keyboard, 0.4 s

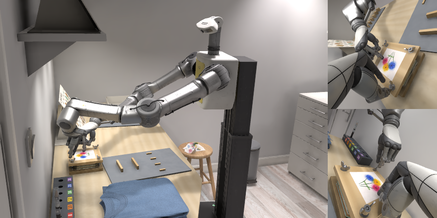R -391 701 1516, -12 93 -34, -53 -35 -77, 0, tips 23 48 87, 18 53 135, 7 47 80, -11 43 71. L -418 670 1394, -23 97 -4, -9 -6 -99, 6, tips 16 -34 134, 17 -66 135, 7 -46 75, -11 -45 67. Base. Camera 772, 1 30 95, 100 -2 0

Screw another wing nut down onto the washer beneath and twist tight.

L> d6 r45 s23 middle 0 -1 3 ring 0 0 1
